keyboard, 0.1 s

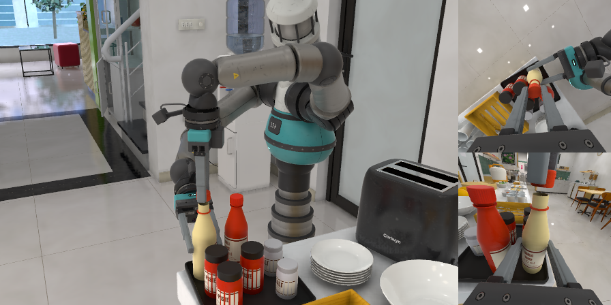R -51 496 820, 26 34 -90, -96 0 -28, 49. L -51 377 819, 0 100 0, 12 0 99, 27. Camera 575, 0 34 94, 100 0 0

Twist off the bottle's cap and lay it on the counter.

R> x6 L> d11 r9 w4 e1 x26
